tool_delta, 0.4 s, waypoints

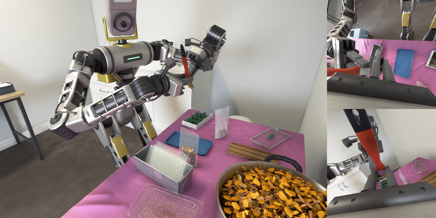R 79 195 682, 71 7 70, 67 25 -70, 25. L 83 214 732, -58 76 -28, 46 60 66, 9. Base. Camera 520, -1 42 91, 100 4 0

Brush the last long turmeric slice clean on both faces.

R500499501500500500490 L500500500500500500499 B500500500
